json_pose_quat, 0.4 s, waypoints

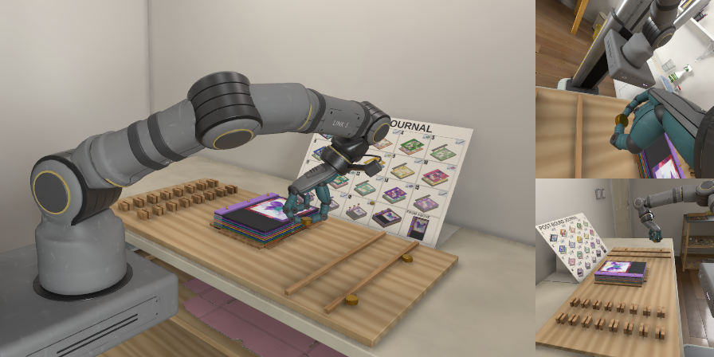R 388 -200 945, 0 0 -100, -73 69 -1, 8, tips 15 24 91, 16 52 92, 5 38 53. Base. Camera -265 -634 1254, 75 60 -28, 64 -77 5
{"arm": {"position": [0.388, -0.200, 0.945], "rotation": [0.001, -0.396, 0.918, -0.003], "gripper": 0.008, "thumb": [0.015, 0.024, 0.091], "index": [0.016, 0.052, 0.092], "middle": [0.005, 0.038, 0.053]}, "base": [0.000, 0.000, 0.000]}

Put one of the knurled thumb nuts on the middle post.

{"arm": {"position": [0.470, -0.055, 0.968], "rotation": [0.000, -0.277, 0.961, 0.002], "gripper": 0.000, "thumb": [0.015, 0.030, 0.089], "index": [0.017, 0.044, 0.088]}}
